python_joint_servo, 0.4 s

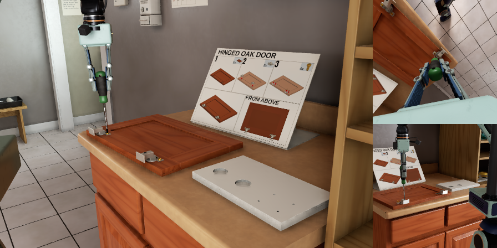R joints -50 30 17 85 -11 67 -16, 292 468 187, 2 -2 -100, -100 9 -2, 31. Torso joints 407. Base. Camera 319 -657 378, 20 93 -29, 98 -22 -3
arm.servo_j([-0.864, 0.531, 0.299, 1.475, -0.189, 1.177, -0.276])
arm.gripper.move(0.031)
torso.move(0.407)
base.move(0.000, 0.000, 0.000)

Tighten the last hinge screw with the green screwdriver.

arm.servo_j([-0.851, 0.528, 0.317, 1.472, -0.196, 1.187, -0.351])
arm.gripper.move(0.022)
